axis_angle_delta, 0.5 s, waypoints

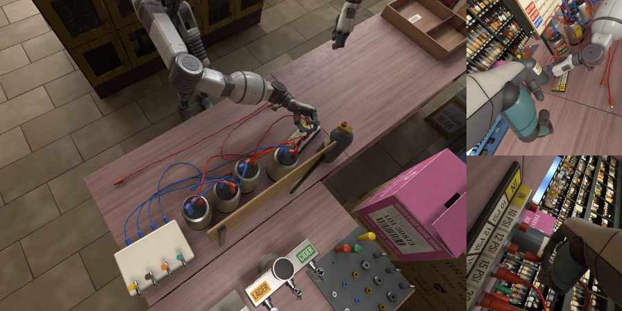R 973 110 128, 91 -38 -13, 39 92 4, 0, tips 25 47 133, 29 66 137, 9 56 78. L 738 385 323, 0 0 -100, -75 66 0, 11, tips 24 -36 133, 26 -80 135, 9 -55 93. Base. Camera 1218 -566 1184, -31 27 -91, 58 81 4

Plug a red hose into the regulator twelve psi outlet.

right position: -0.2 0.2 0.0; gripper: 0.0; thumb: 0.1 0.9 -0.5; index: 0.1 -1.0 -0.7; middle: 0.0 0.0 0.0
left position: 0.0 0.0 0.0; gripper: 1.1; thumb: 0.0 0.0 0.0; index: 0.0 0.0 0.0; middle: -0.1 0.0 -0.1
